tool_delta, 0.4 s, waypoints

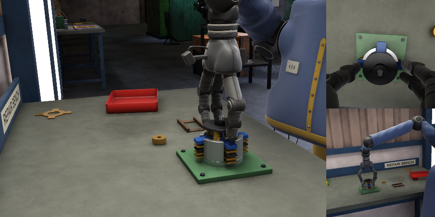R 115 251 778, -1 100 -1, -24 0 97, 87, tips 0 -56 177, 15 54 178, -15 54 178. Base. Camera 347, -1 27 96, 100 4 0

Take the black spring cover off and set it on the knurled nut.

R501500499500500500474t500514500i500486500m500486500 B500500500
